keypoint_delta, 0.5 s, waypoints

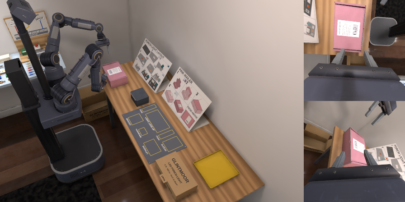R -377 1339 1504, 7 38 92, 58 -77 27, 60. L -391 1281 1745, 14 94 -31, -91 0 -42, 60. Base. Camera 1485, 1 73 68, 100 -1 0

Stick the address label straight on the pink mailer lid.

done
